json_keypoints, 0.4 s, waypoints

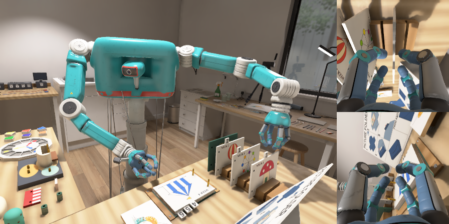R 498 44 72, 85 53 1, -25 42 -87, 19, tips 0 -17 121, 16 0 121, 0 16 121, -17 0 121. L 542 493 179, 14 -11 -98, 36 93 -6, 30, tips 0 22 123, 21 0 123, 0 -22 123, -21 0 123. Base. Camera 1086 -28 477, -94 20 -29, 19 98 5
{"right": {"points": [396.0, -19.9, 70.6, 502.7, 35.3, 89.2, 492.7, 52.0, 54.9], "thumb": [0.0, -16.9, 121.4], "index": [15.6, 0.0, 121.5], "middle": [0.0, 16.0, 121.5], "ring": [-16.5, 0.0, 121.4]}, "left": {"points": [525.0, 506.3, 296.9, 550.7, 516.3, 177.4, 532.8, 469.4, 180.3], "thumb": [0.0, 21.8, 123.3], "index": [21.4, 0.0, 123.1], "middle": [0.0, -21.9, 123.0], "ring": [-21.4, 0.0, 123.1]}, "base": [0.0, 0.0, 0.000]}

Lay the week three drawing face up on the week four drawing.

{"right": {"points": [403.8, -18.3, 70.7, 491.8, 45.2, 127.5, 505.2, 49.7, 80.5], "thumb": [0.0, -20.7, 123.0], "index": [21.6, 0.0, 123.5], "middle": [0.0, 21.7, 123.5], "ring": [-21.2, 0.0, 122.7]}, "left": {"points": [525.3, 508.2, 282.0, 552.5, 519.7, 162.9, 534.4, 472.4, 165.0], "thumb": [0.0, 22.2, 123.2], "index": [21.2, 0.0, 123.0], "middle": [0.0, -22.1, 122.9], "ring": [-21.5, 0.0, 123.1]}, "base": [-0.1, 0.0, 0.000]}
